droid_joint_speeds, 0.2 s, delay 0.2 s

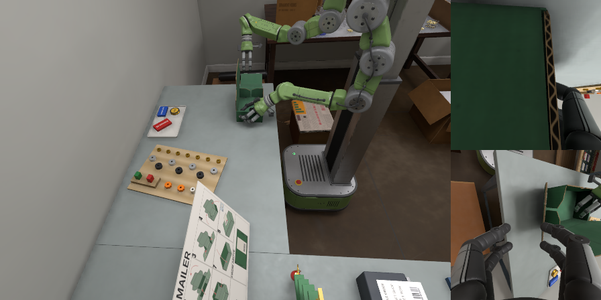R joints 27 -4 53 51 151 148 12, 476 -263 104, 0 54 -84, -1 84 54, 49, tips 18 -32 146, 18 32 146, -18 33 147, -18 -32 146. L joints -24 -27 18 98 139 48 115, 495 97 33, 80 -1 -60, 1 100 -1, 3, tips 19 13 142, 18 -7 139, -18 -7 144, -18 11 143. Torso joints 725. Base. Camera 450 1085 852, 11 -67 -73, -99 -7 -8

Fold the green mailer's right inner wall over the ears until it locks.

[0.14, -0.16, -0.17, 0.19, 0.21, -0.22, 0.11, 0.61, 0.000, 0.000, 0.000, 0.000, 0.000, 0.000, 0.000, 0.000, 0.000, 0.000, 0.000, 0.000, 0.00, 0.00, 0.00, 0.00, 0.00, 0.00, 0.00, 1.00, 0.000, 0.000, 0.000, 0.000, 0.000, 0.000, 0.000, 0.000, 0.000, 0.000, 0.000, 0.000, 0.000, 0.000, 0.000, 0.00]
